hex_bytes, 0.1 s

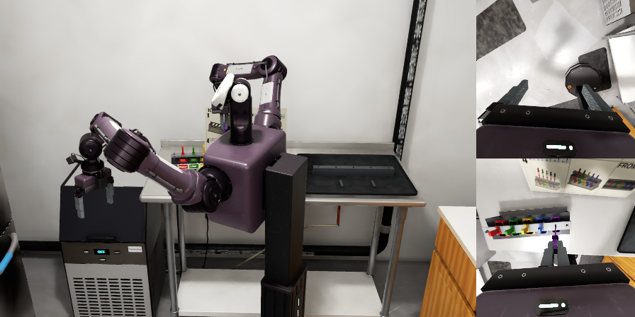R -63 800 2064, 1 100 1, 99 -1 12, 6. L -454 784 1313, -4 100 -5, 53 6 84, 110. Base. Camera 1067, 0 42 91, 100 0 0

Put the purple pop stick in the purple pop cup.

81781E8357FE80680AFF3800800800800800800000800800800
